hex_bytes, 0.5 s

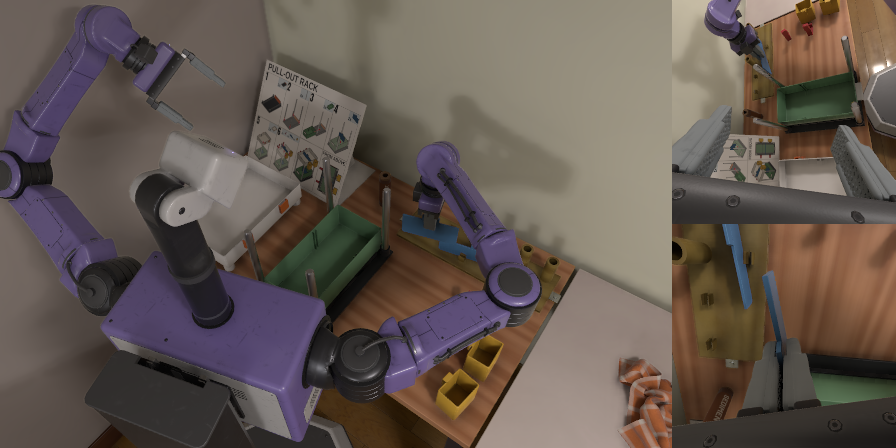R 177 1011 819, 1 100 1, -37 1 -93, 8. L -293 639 835, 69 71 -13, -65 54 -54, 94. Base. Camera 1186, -4 77 63, 100 5 0

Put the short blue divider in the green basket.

4DFB016FB7ED7F5902FF8800800800800800800000800800800
